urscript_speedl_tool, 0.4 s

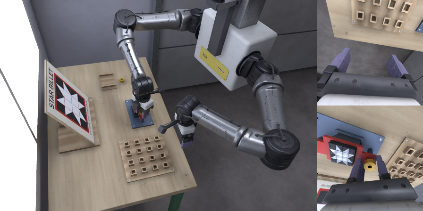R -14 950 801, 0 100 0, 71 0 -71, 33. L 156 876 623, 0 100 0, -28 0 96, 94. Camera 1034, 5 75 66, 100 -7 0

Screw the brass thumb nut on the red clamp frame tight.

speedl(in_tool([0.000, 0.000, 0.000, -0.01, -0.01, -1.54]), a=5) # right
rq_move(198) # right
speedl(in_tool([0.000, 0.000, 0.000, 0.00, 0.00, 0.00]), a=5) # left
rq_move(0) # left
